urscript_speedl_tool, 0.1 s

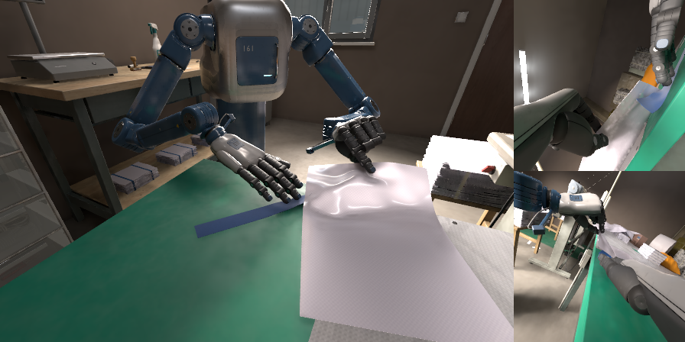R 4 402 591, 25 97 -5, 77 -23 -60, 40, tips 79 147 106, 38 203 138, 4 214 149, -26 202 142, -57 174 121. L 284 283 517, 28 39 -88, 32 82 47, 0, tips 21 -56 177, 24 -72 178, 9 -64 89, -14 -61 80, -31 -59 72. Camera 1062, 0 49 87, 100 0 0

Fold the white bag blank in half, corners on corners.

speedl(in_tool([0.001, 0.005, -0.007, 0.00, 0.00, 0.00]), a=5) # right
rq_move(183) # right
set_thumb([0.000, 0.000, 0.000]) # right
set_index([0.000, 0.000, 0.000]) # right
set_middle([0.000, 0.000, 0.000]) # right
set_ring([0.000, 0.014, -0.018]) # right
set_little([0.000, 0.000, 0.000]) # right
speedl(in_tool([0.014, 0.065, 0.000, 0.05, -0.03, -0.06]), a=5) # left
rq_move(255) # left
set_thumb([0.000, 0.000, 0.000]) # left
set_index([0.000, 0.000, 0.000]) # left
set_middle([0.000, 0.000, 0.000]) # left
set_ring([0.000, 0.000, 0.000]) # left
set_little([0.000, 0.000, 0.000]) # left
